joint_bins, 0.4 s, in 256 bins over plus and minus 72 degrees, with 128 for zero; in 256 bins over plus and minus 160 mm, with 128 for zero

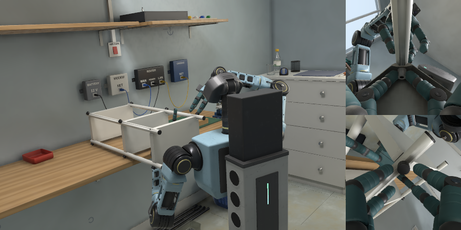R joints 141 45 -97 107 -19 66 97, 314 4 1003, -13 74 -66, -80 32 51, 26, tips 18 -21 131, 19 21 131, -19 21 131, -19 -20 131. L joints 10 14 -16 129 -39 54 -84, 315 33 960, -20 -70 68, -19 71 68, 112, tips 19 92 115, 19 -92 115, -19 -14 131, -19 10 131. Torso joints 392. Base. Camera -992 760 1346, 87 -43 -23, -45 -89 -8

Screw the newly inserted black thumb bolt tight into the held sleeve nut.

111 127 148 128 122 136 51 59 128 128 128 128 128 128 128 128 128 128 128 128 128 128 128 128 128 128 128 255 128 128 128 128 128 128 128 128 128 128 128 128 128 128 128 128
